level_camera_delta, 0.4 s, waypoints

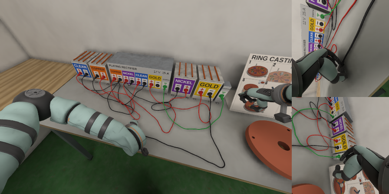R 409 345 288, 28 95 11, -37 0 93, 9, tips 15 24 91, 15 55 91, 6 36 63. L -86 505 261, -45 88 13, -28 0 -96, 5, tips 14 -26 90, 15 -51 91, 6 -36 62. Base. Head 0 34. Camera 505, 0 72 70, 100 0 0

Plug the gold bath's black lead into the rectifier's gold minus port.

R500500500500500500499t500500500i500500500m500500499 L500502499500500500495t502487493i502513493m500499498
